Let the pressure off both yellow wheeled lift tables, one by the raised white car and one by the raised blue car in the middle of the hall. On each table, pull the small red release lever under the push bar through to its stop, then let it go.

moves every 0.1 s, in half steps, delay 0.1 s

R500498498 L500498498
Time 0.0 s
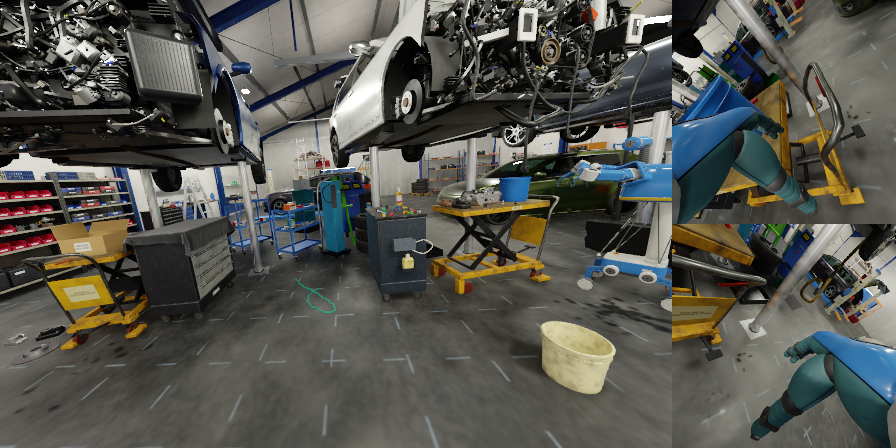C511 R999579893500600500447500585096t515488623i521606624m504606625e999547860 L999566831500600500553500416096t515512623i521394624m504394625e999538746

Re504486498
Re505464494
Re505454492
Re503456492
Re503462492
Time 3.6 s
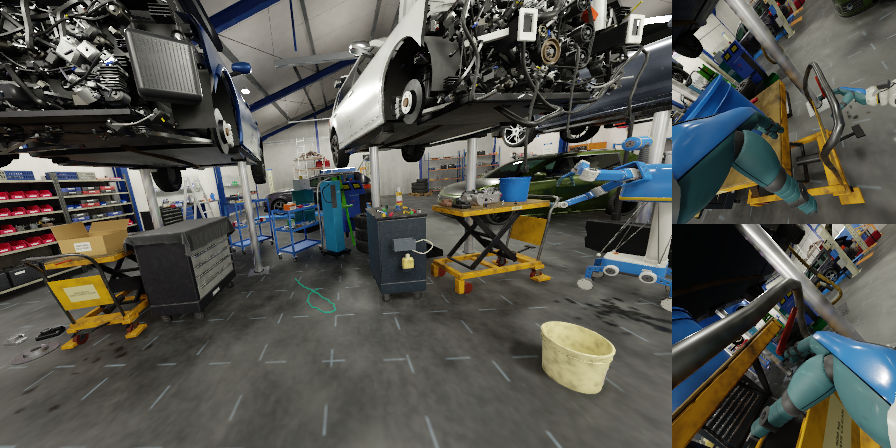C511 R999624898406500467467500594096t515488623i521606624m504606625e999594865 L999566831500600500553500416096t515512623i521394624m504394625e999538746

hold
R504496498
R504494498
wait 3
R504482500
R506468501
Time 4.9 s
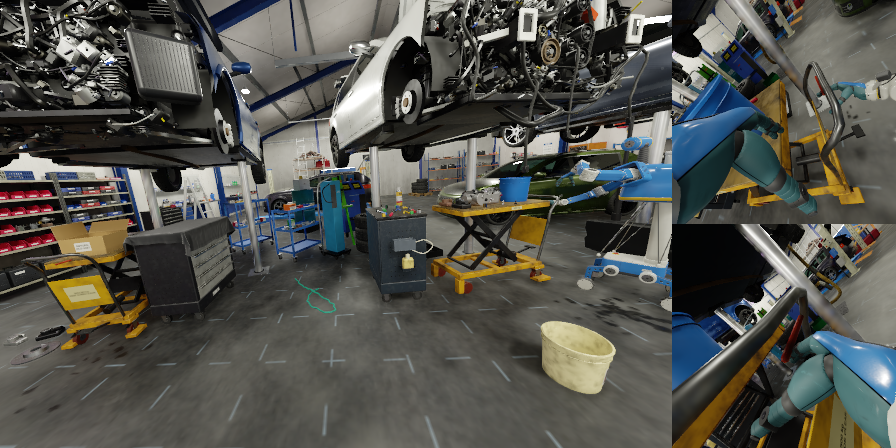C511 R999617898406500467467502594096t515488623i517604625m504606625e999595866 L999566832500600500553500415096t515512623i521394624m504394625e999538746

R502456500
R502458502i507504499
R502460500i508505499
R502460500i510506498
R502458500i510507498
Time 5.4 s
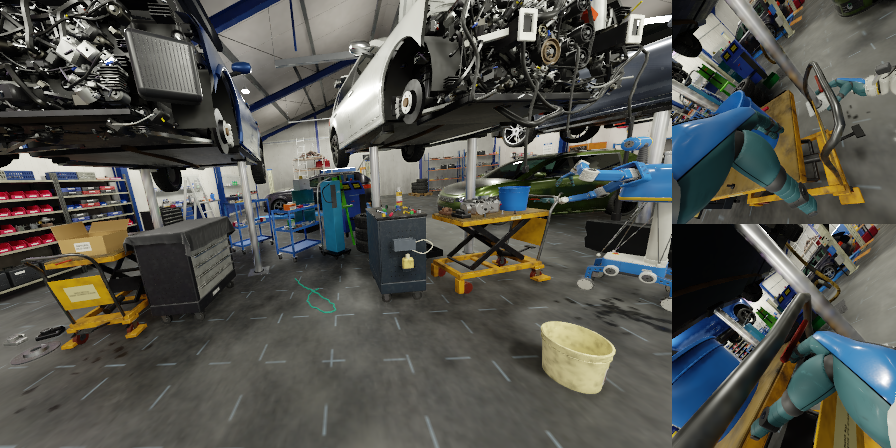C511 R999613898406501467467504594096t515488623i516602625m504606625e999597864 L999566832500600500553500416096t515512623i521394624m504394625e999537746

Ri511508498
Ri512509498
Ri513507498
Ri514507498
Ri515508497
Ri516507497
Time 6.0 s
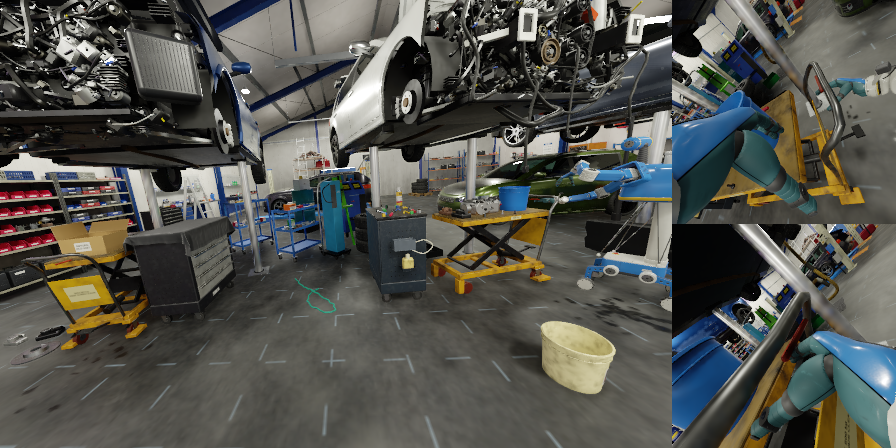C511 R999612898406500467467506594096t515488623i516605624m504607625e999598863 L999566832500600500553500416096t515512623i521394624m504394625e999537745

R502462504i516506498
R502476502i514507498
R502492502i515507497
R502512504i514507497
R503528506
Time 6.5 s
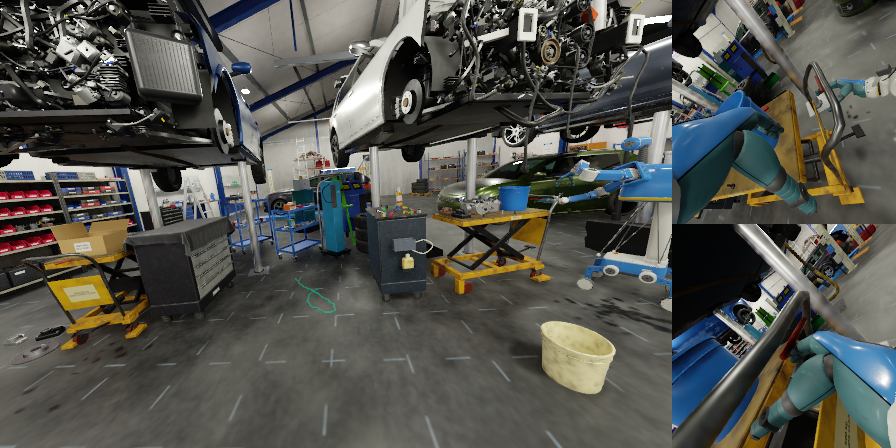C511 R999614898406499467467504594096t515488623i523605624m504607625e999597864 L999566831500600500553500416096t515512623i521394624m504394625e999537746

R503526508
R506518505i508504498
R527506508i506503498
R553498510504502502500i503502499
R587498511504508502500i501500500
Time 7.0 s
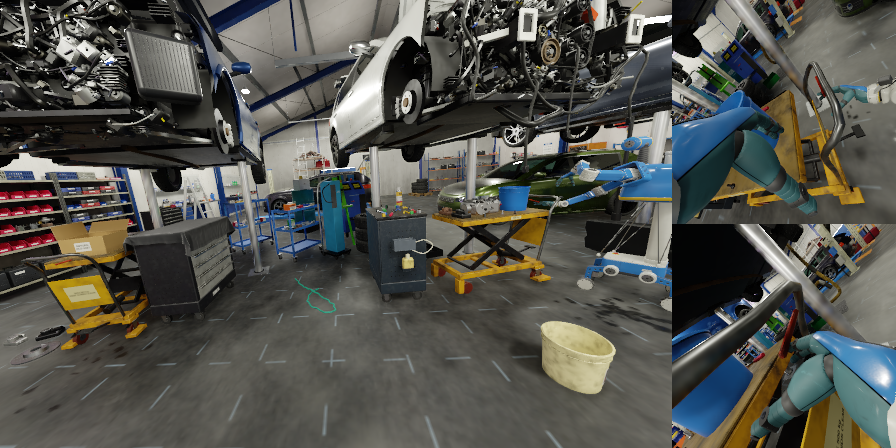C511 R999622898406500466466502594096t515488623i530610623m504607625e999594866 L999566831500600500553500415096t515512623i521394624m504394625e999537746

R608502501502512504500i499499500
R617506480503518506500i495498501
R611504458501522508500i493497501
R606502445501524508500i493497501
R599498437501522508500i495497501e593548410
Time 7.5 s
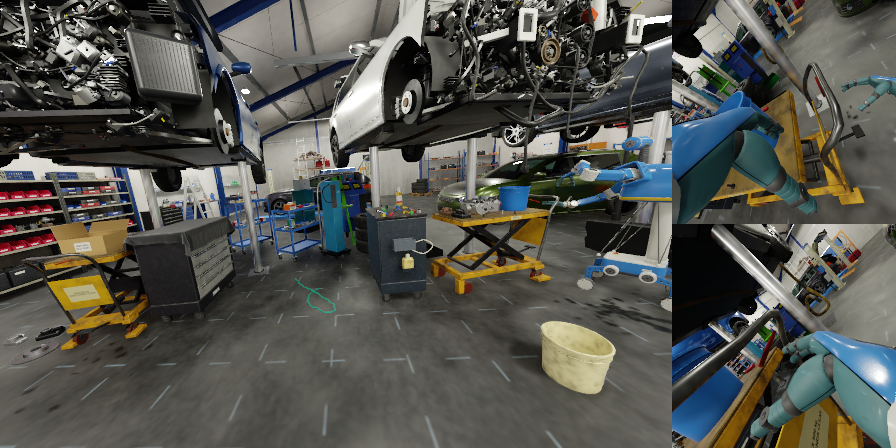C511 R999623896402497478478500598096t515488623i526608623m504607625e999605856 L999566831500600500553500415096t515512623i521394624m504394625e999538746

R599498431501522508500e587530414
R596498430499522508500e583518417
R594498428499524508500e575508417
R592498430501524508500e569502420
R587498434501522508500
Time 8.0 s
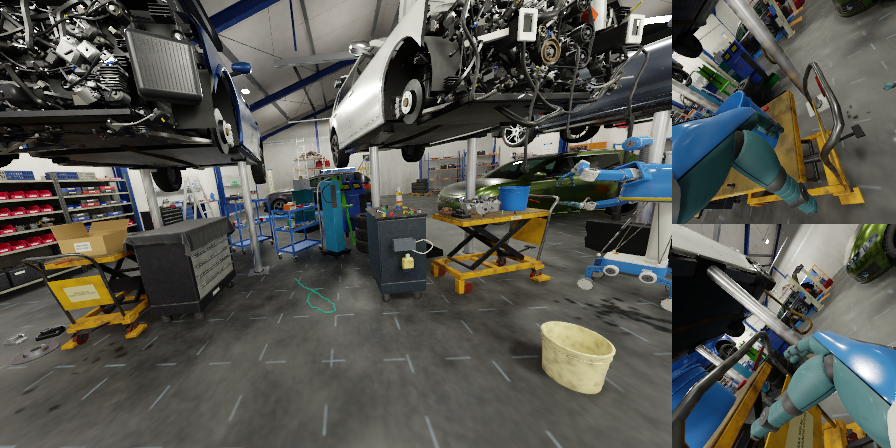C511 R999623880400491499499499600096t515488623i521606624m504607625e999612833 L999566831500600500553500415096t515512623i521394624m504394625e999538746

R575498441501520508500
R558498453499518508500
R541498466499514506500
R523498482500508504500
R507498493
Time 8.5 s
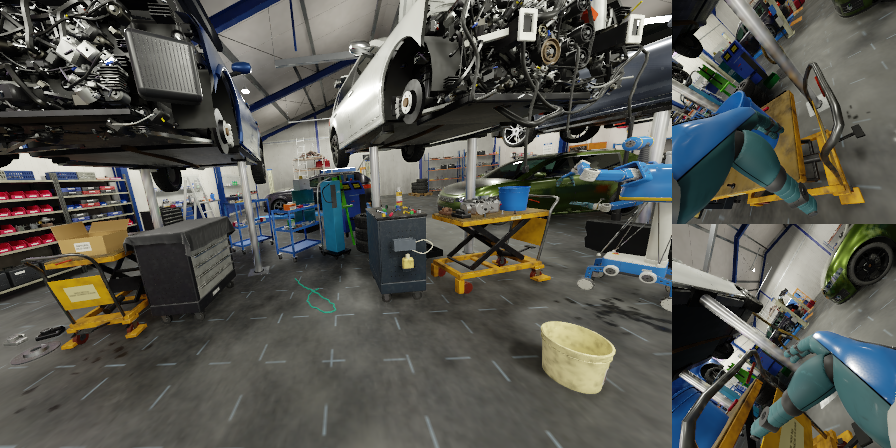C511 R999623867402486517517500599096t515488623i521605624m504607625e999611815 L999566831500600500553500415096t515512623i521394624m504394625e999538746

hold
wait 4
R500498498
hold
hold
hold
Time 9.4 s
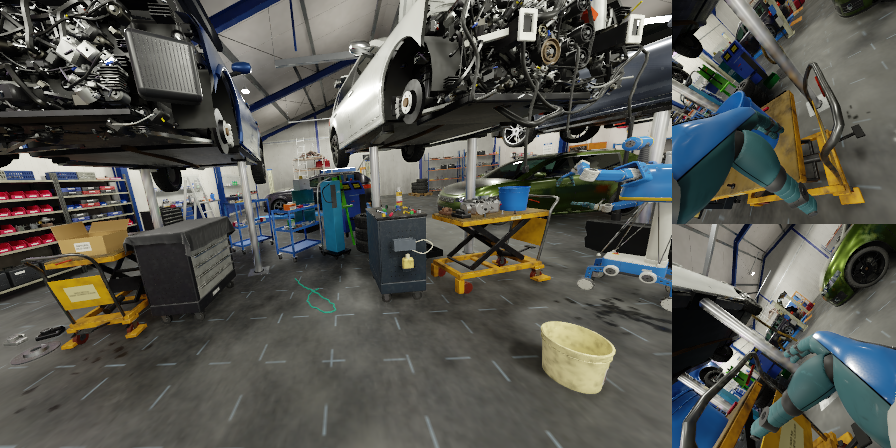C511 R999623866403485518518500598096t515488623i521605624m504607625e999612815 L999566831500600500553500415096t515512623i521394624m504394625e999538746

hold
B499503500
B497506500
B495510500
B494512500
B493516500
B491519500
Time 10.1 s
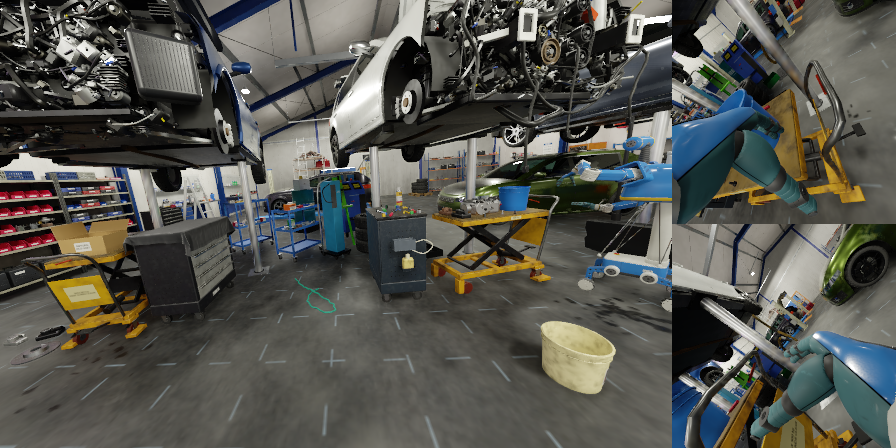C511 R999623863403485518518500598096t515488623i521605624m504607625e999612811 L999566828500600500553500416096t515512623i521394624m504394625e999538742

B489522500
B488524500
B486528500
B485531500
B483534500
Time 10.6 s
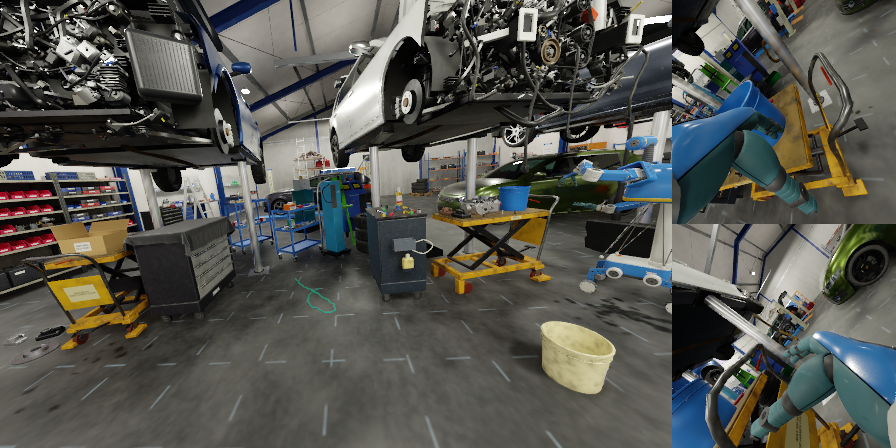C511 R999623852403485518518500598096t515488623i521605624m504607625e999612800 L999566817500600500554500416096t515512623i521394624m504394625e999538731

B482537500
B481540500
B480541500
B479544500
B477547500
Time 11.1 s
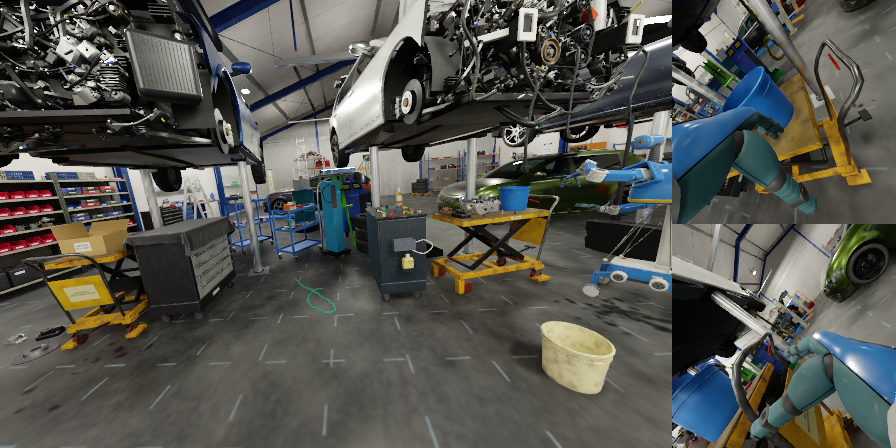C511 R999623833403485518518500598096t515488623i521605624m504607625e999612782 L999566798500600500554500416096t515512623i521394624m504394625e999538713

B476549500
B475551500
B475553500
B473556500
B472558500
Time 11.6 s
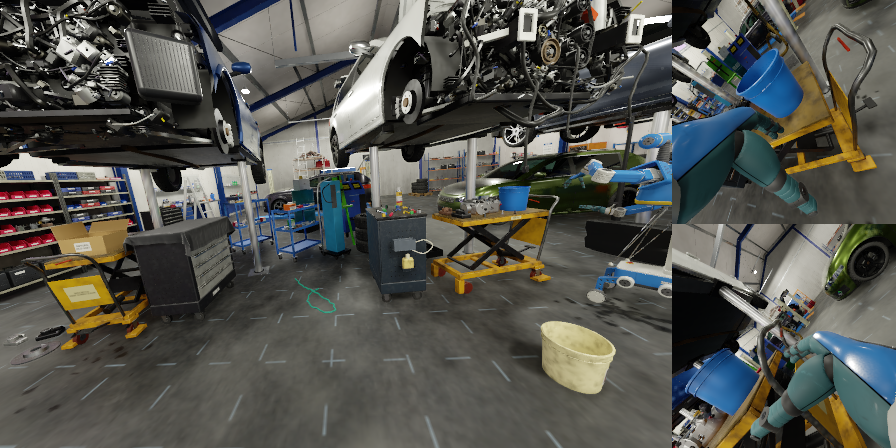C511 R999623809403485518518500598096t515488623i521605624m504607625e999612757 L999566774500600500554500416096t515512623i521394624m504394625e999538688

B471560500
B470561500
B469563500
B469564500
B468566500
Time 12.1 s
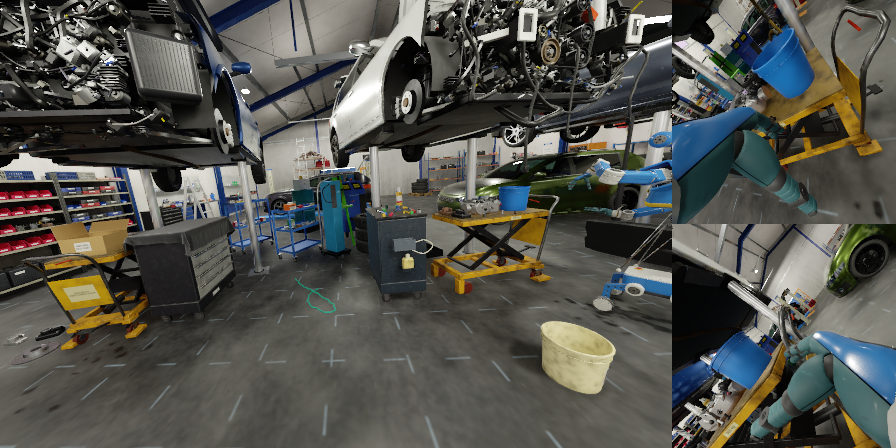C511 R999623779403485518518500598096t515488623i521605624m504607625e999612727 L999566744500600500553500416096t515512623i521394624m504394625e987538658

B468567500
B467568500
B467569500
B466570501
B466570501
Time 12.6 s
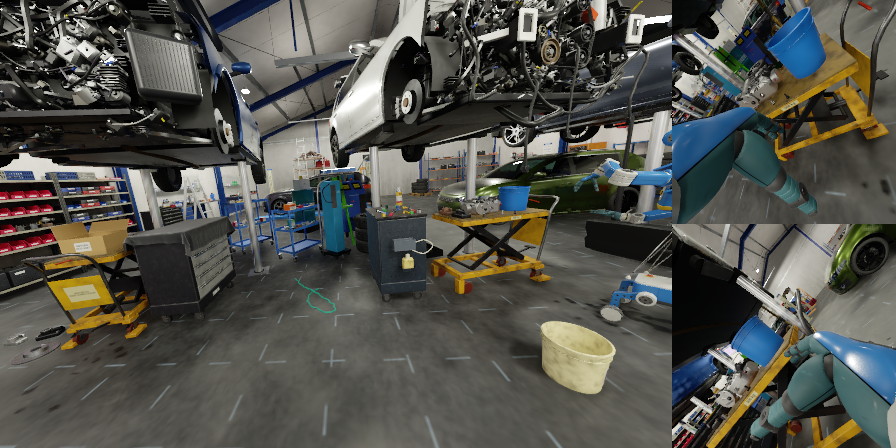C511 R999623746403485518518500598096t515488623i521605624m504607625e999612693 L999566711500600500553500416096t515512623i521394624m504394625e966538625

B466570500
B466571500
B466570500
B465571500
B465572500
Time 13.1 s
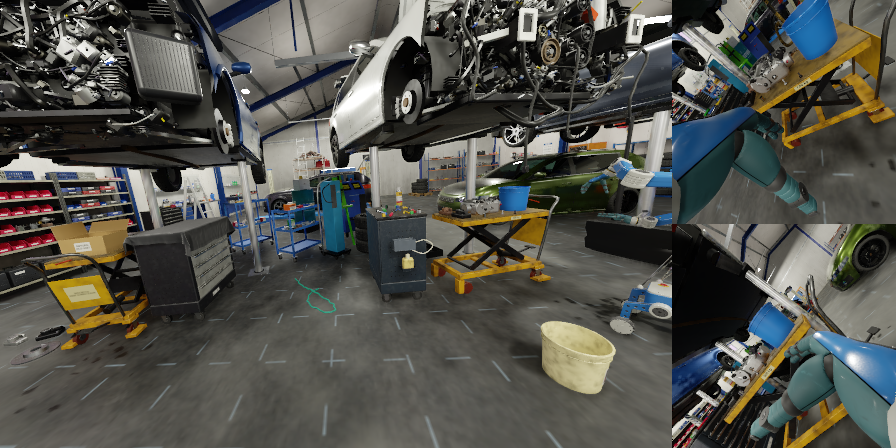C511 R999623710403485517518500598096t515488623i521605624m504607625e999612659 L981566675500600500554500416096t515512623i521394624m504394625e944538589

B466571500
B466570500
B466570500
B466569500
B467568500
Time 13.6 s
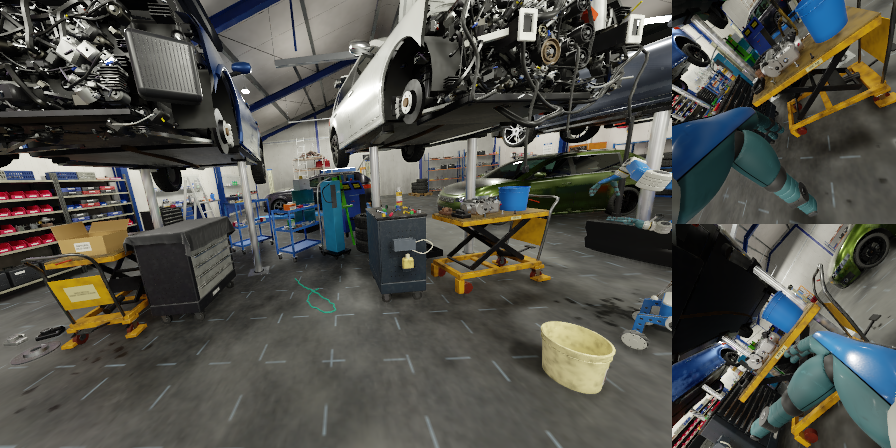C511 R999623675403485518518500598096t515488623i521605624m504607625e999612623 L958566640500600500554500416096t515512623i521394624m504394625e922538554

B467568500
B468567500
B468566500
B469563500
B469563500
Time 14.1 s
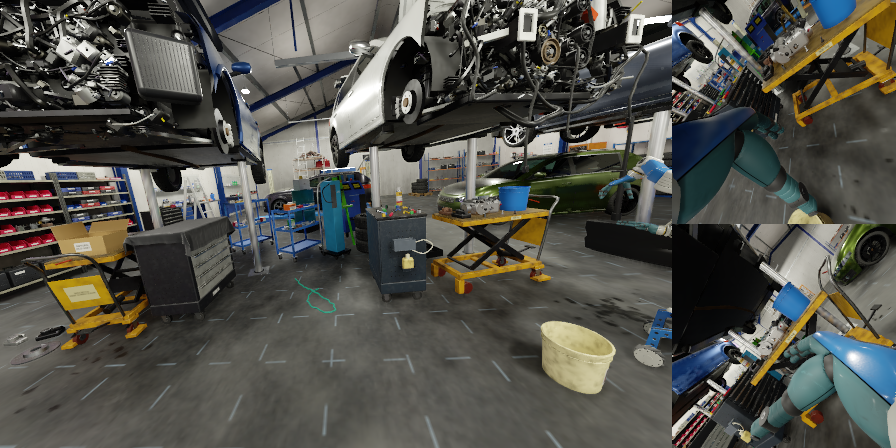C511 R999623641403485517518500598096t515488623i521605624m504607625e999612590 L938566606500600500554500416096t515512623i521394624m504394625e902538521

B471561500
B472559500
B473557500
B473556500
B474552500
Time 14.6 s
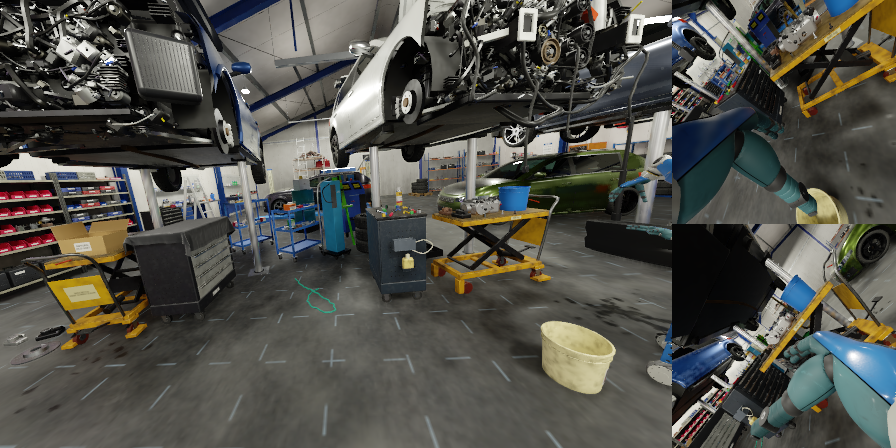C511 R990623611403485518518500598096t515488623i521605624m504607625e999612559 L919566576500600500554500416096t515512623i521394624m504394625e883538490

B475550500
B477548500
B478547500
B478544500
B480541500
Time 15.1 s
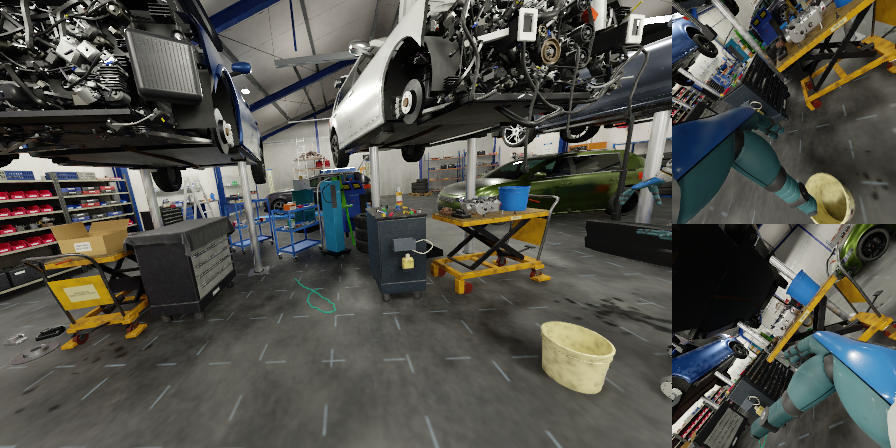C511 R974623586403485518518500598096t515488623i521605624m504607625e999612535 L903566551500600500554500416096t515512623i521394624m504394625e867538465

B481538501
B483536501
B484533500
B486531500
B487527500
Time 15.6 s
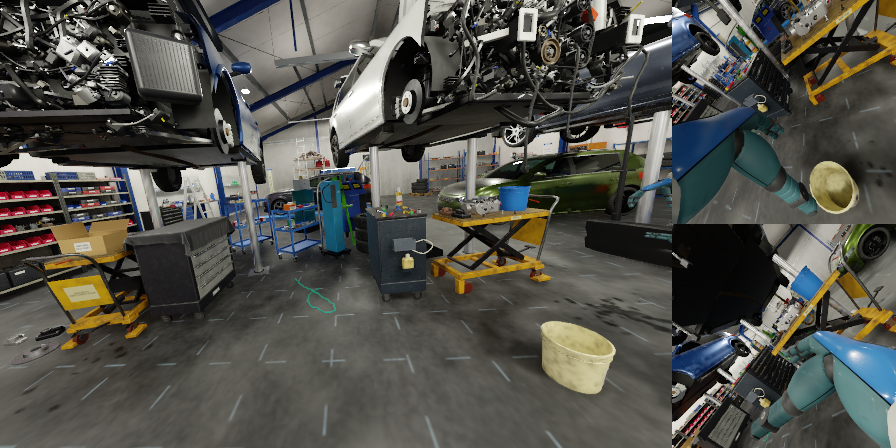C511 R962623567403485517518500598096t515488623i521605624m504607625e999612516 L891566532500600500554500416096t515512623i521394624m504394625e855538446

B488524500
B489521500
B491518500
B493515500
B494512500
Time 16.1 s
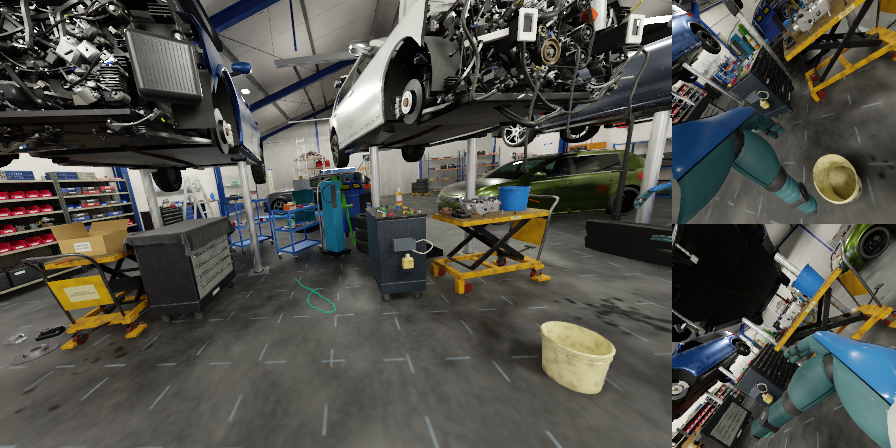C511 R955623555403485517518500598096t515488623i521605624m504607625e999612504 L884566520500600500554500416096t515512623i521394624m504394625e848538435

B496509500
B498505500
hold
B500502500
B500505499
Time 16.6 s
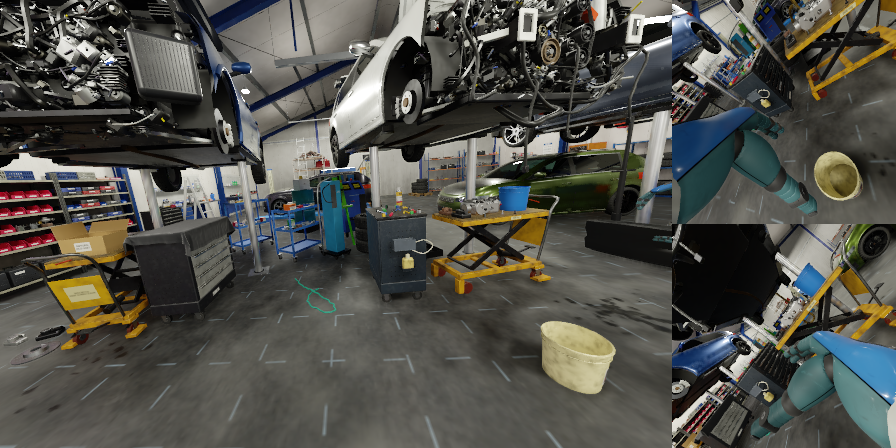C511 R952623552403485517518500598096t515488623i521605624m504607625e999612500 L882566516500600500554500416096t515512623i521394624m504394625e846538431

B500509498
B500512498
B500516497
B500519497
B500523496
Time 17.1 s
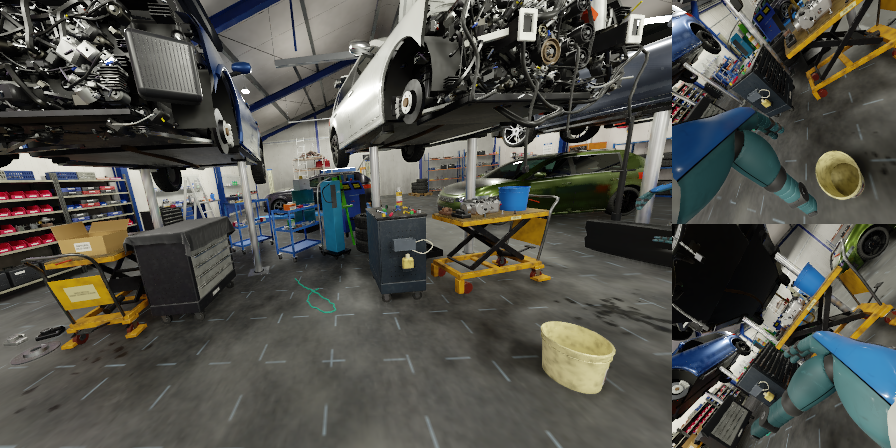C511 R950623550403485518518500598096t515488623i521605624m504607625e999612497 L879566515500600500553500415096t515512623i521394624m504394625e841538429

B501526496
B501530495
B501533495
B500536494
B500539493
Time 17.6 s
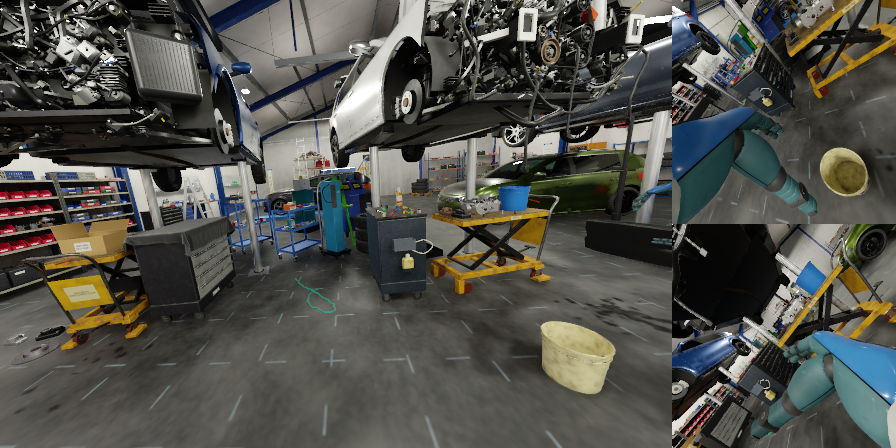C511 R939623543403485520520500598096t515488623i521605624m504607625e999612489 L867566509500600500552500414096t515512623i521394624m504394625e829538424

B501542493
B501546492
B501549492
B501551492
B501554491
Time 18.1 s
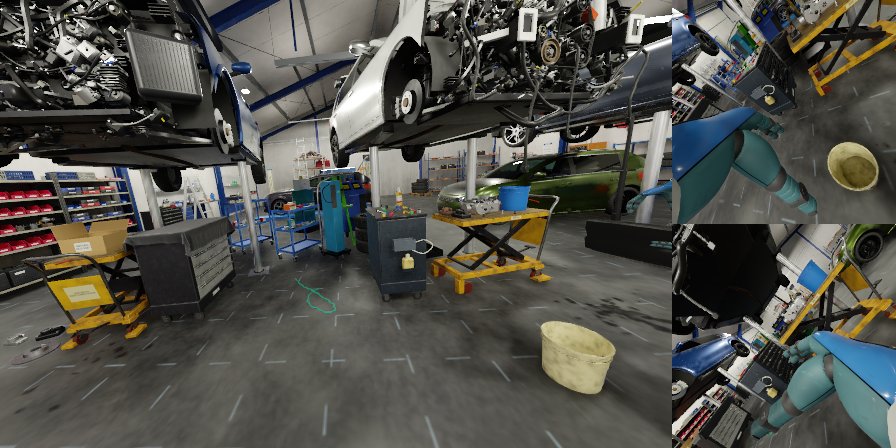C511 R922623532404485522522500597096t515488623i521605624m504607625e999612475 L850566501500600500549500413096t515512623i521394624m504394625e809538416

B501556490
B501559490
B501561490
B501564490
B501566489
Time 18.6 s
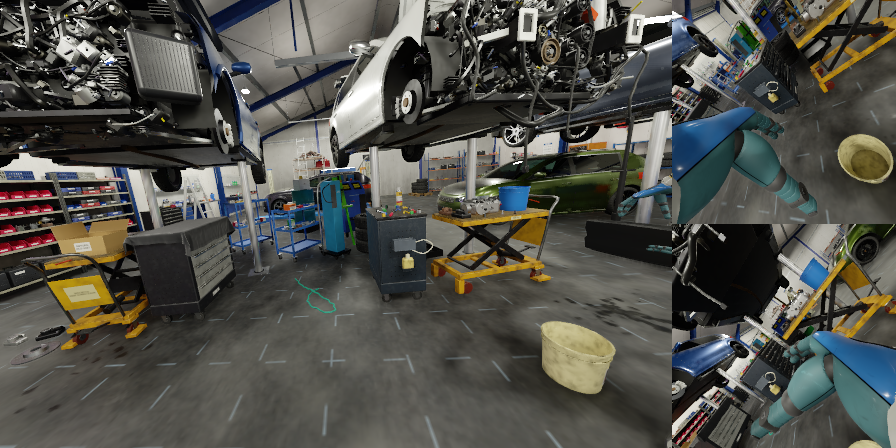C511 R899623519404485526526500597096t515488623i521605624m504607625e999612457 L826566490500600500546500411096t515512623i521394624m504394625e782538407

B502567489
B502570488
B502572488
B501572488
B501574488
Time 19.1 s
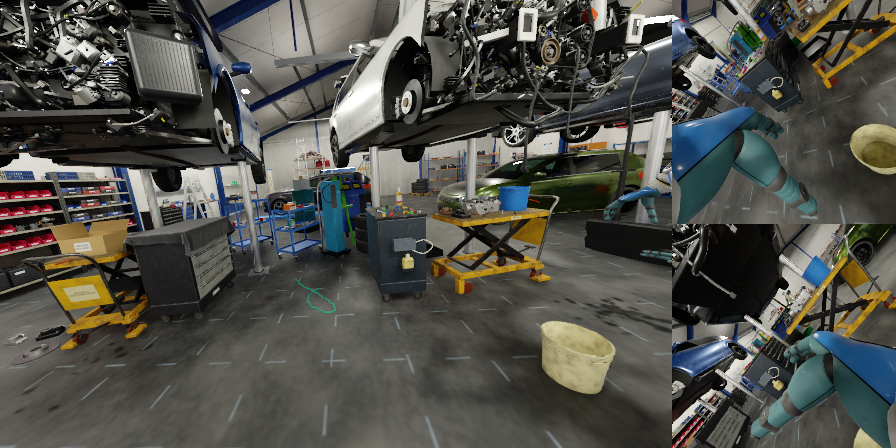C511 R872623504406485530530500595096t515488623i521605624m504607625e982612438 L797566478500600500543500410096t515512623i521394624m504394625e750538398

B502575488
B502576487
B502577487
B502578487
B502579487
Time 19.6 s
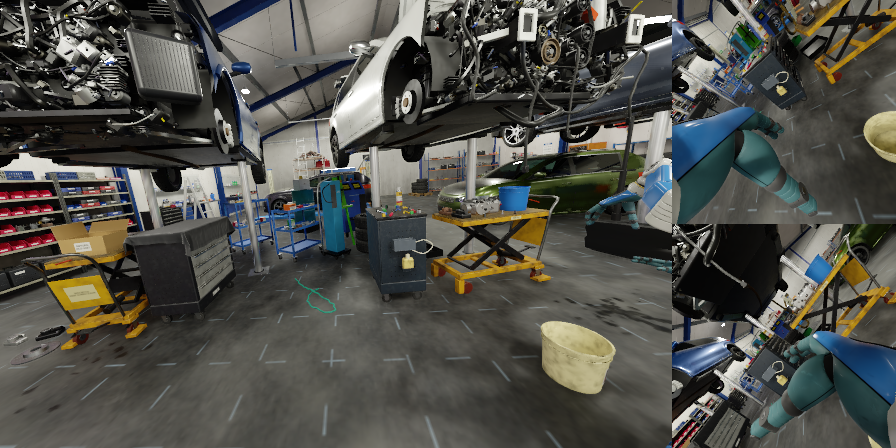C511 R840623489407485534534500594096t515488623i521605624m504607625e947612418 L765566467500600500538500408096t515512623i521394624m504394625e714538388

B501578487
B501578487
B502579487
B502579487
B502579487
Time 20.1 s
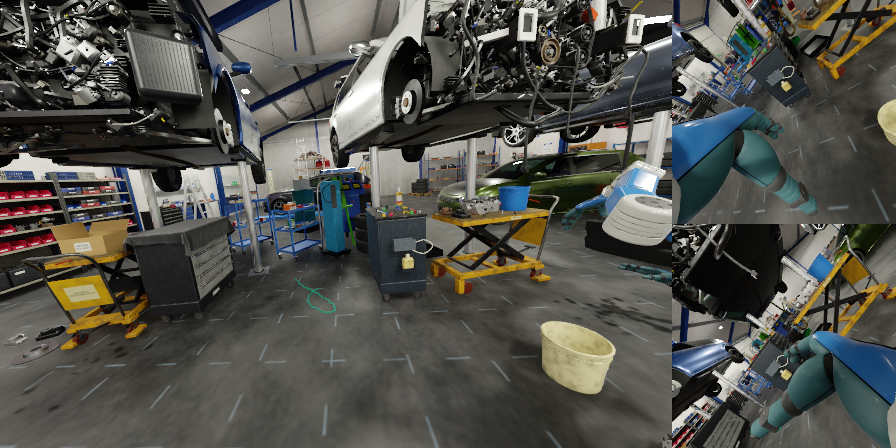C511 R807623475409485538539500592096t515488623i521605624m504607625e910612399 L730566456500600500534500406096t515512623i521394624m504394625e676538380

B502578487
B502577487
B502577487
B502577487
B502576488
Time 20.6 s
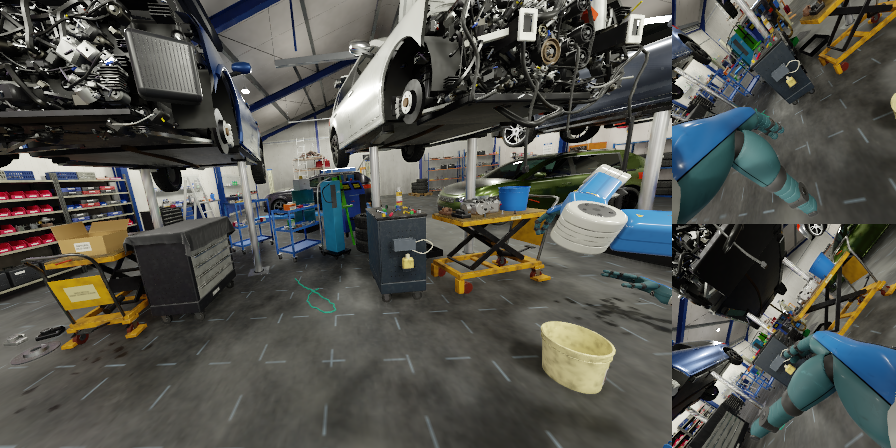C511 R773623463411485543543500590096t515488623i521605624m504607625e873612382 L696566448500600500529500404096t515512623i521394624m504394625e638538375

B501574488
B501572488
B501570488
B502569489
B502567489
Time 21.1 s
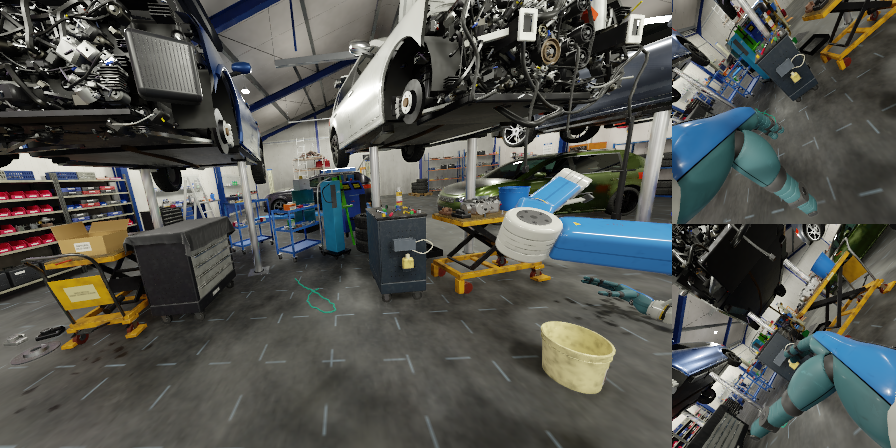C511 R741623452413485547547500588096t515488623i521605624m504607625e837612367 L662566441500600500525500403096t515512623i521394624m504394625e602538370

B502566489
B501562489
B501561490
B501559490
B501556491
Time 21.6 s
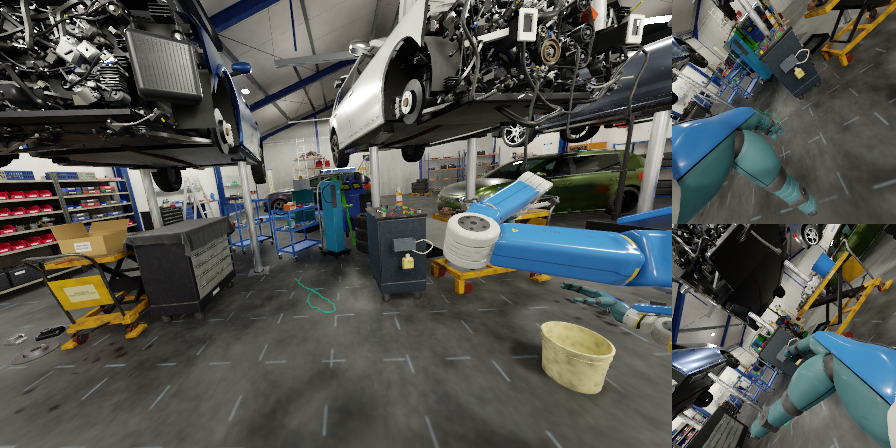C511 R712623445415485550551500586096t515488623i521605624m504607625e805612356 L633566436500600500521500402096t515512623i521394624m504394625e570538368

B501553491
B501551492
B501548492
B501544493
B501542493
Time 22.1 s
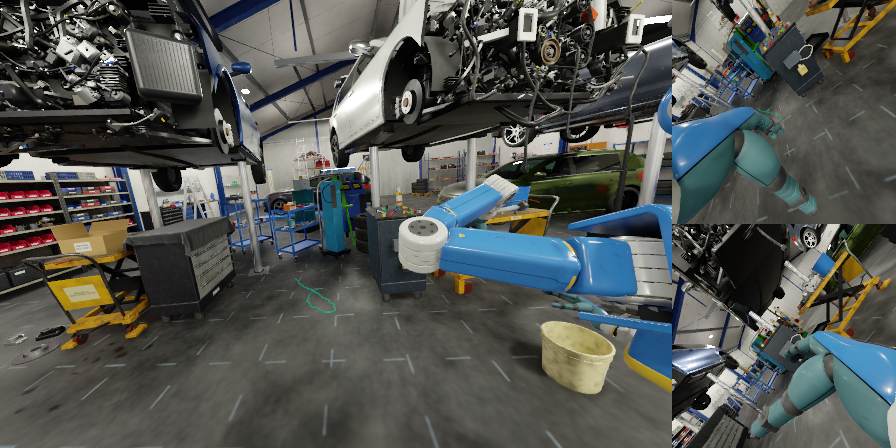C511 R688623440416485553553500585096t515488623i521605624m504607625e778612348 L609566433500600500518500402096t515512623i521394624m504394625e544538368

B500538494
B500535494
B501531495
B501529495
B500525496
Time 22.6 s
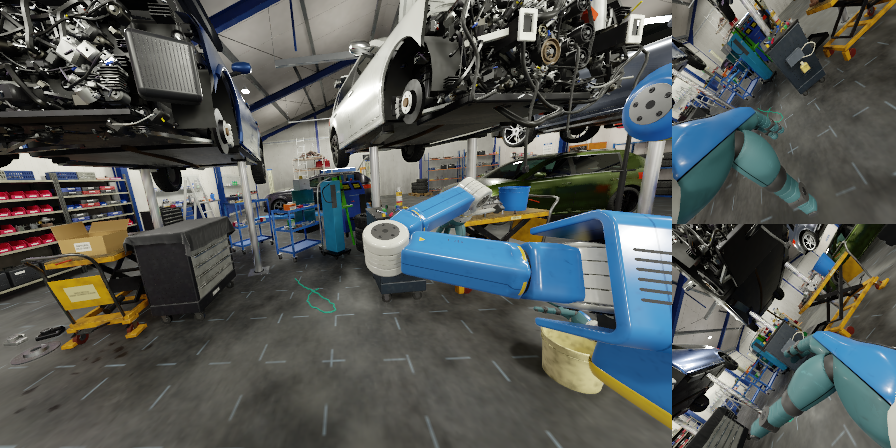C511 R671623436417485555555500583096t515488623i521605624m504607625e759612342 L592566432500600500516500401096t515512623i521394624m504394625e526538368

B500522496
B500518497
B500514497
B500511498
B500508499
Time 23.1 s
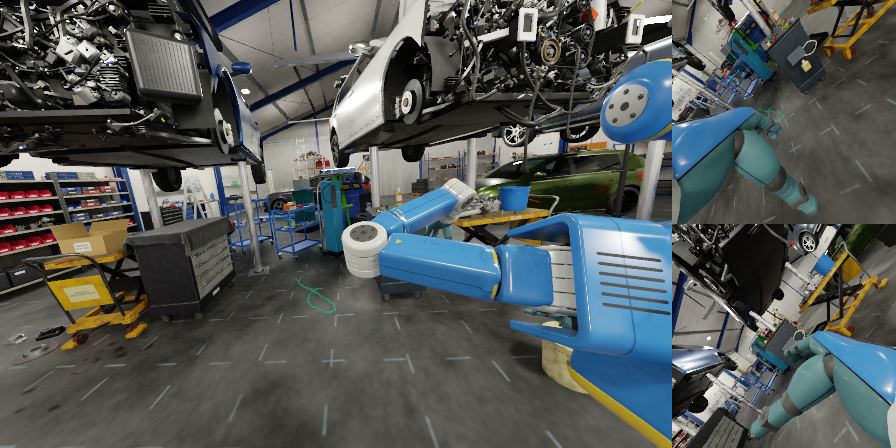C511 R662623434418485556556500583096t515488623i521605624m504607625e749612339 L583566431500600500515500401096t515512623i521394624m504394625e515538368

hold
B501502500
B501503500
B502506500
B503510500
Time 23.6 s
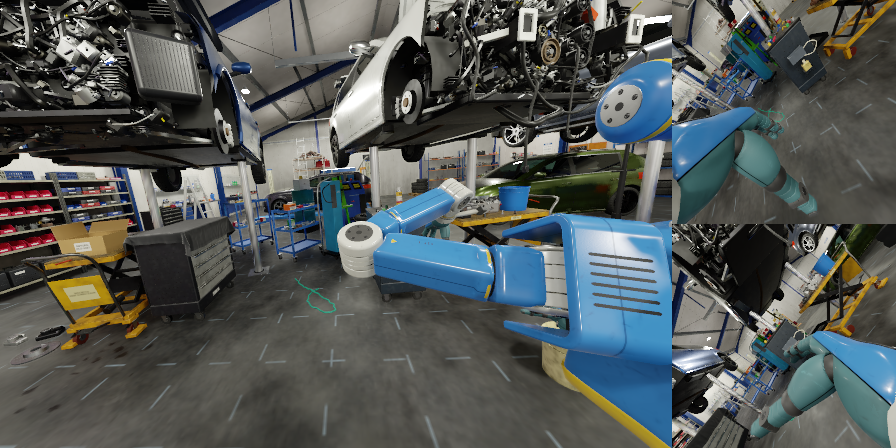C511 R660623434418485556556500583096t515488623i521605624m504607625e746611339 L581566431500600500514500401096t515512623i521394624m504394625e513538368

B504514500
B505517500
B506520500
B507524499
B508527499
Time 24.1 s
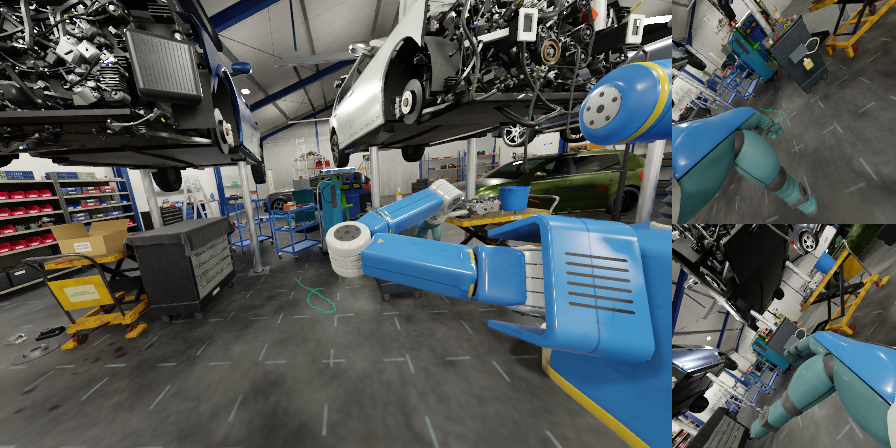C511 R653623435418485556556500583096t515488623i521605624m504607625e738612340 L574566432500600500514500401096t515512623i521394624m504394625e505538369

B509530500
B510532500
B511536500
B512539500
B512542500
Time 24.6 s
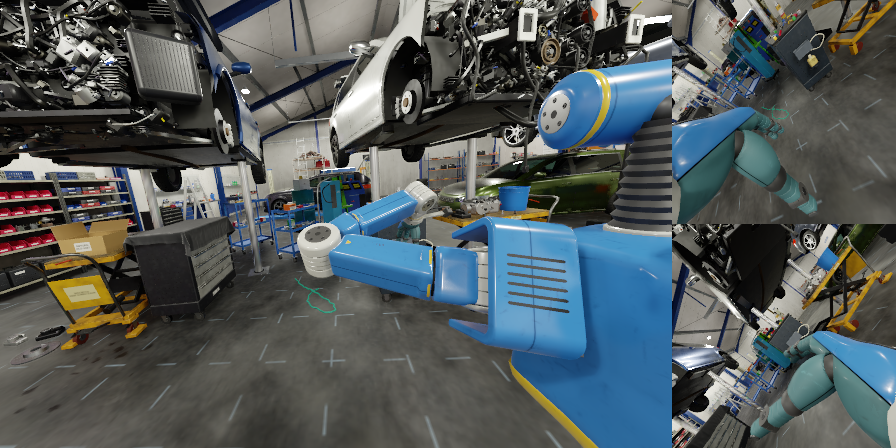C511 R636623438418485556557500582096t515488623i521605624m504607625e722612343 L557566435500600500514500401096t515512623i521394624m504394625e488538372

B513544500
B514548499
B516551499
B516552500
B516555500
